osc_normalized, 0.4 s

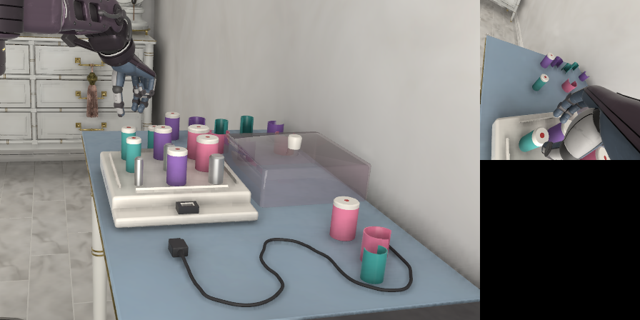R 395 -71 141, 0 1 -100, 50 87 1, 36, tips 13 15 104, 20 63 105, 5 63 105, -8 34 55, -18 32 49. Base. Camera 579 -1242 418, 3 95 -30, 100 -1 7

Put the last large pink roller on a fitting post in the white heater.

[-0.003, 0.006, 0.001, 0.000, 0.000, 0.000, 0.11, 0.000, 0.000, 0.000, 0.000, 0.000, 0.000, 0.000, 0.000, 0.000, 0.000, 0.000, 0.000, 0.000, 0.000, 0.000, 0.003, -0.046, 0.041]
